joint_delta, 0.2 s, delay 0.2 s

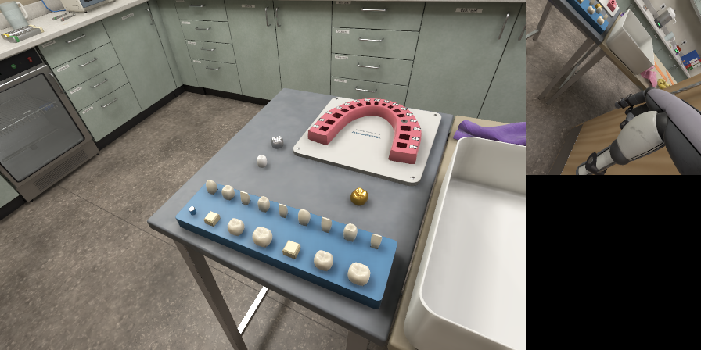R joints 151 15 -76 97 -112 69 76, 327 -520 157, 0 0 -100, 100 0 0, 61, tips 13 -11 103, 13 89 104, 5 37 63, -8 34 56. Torso joints 717. Base. Camera 557 -411 477, 44 60 -67, 72 -68 -13

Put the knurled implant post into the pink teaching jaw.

R500498497496498504504499t500500500i500500500m500500500r500500499 T543
